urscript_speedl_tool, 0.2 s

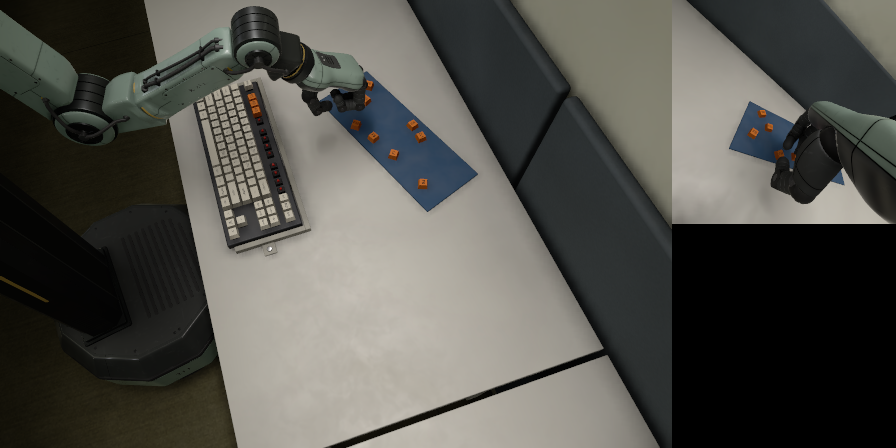R -38 758 621, 1 100 -4, 93 1 37, 6, tips 23 38 129, 24 74 131, 8 52 89, -13 49 80. Camera 1620, -5 90 44, 100 5 0

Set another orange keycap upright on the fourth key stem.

speedl(in_tool([-0.133, 0.223, 0.017, -0.01, -0.04, -0.28]), a=5)
rq_move(241)
set_thumb([0.000, 0.000, 0.000])
set_index([0.000, 0.000, 0.000])
set_middle([0.000, 0.000, 0.000])
set_ring([0.000, 0.000, 0.000])
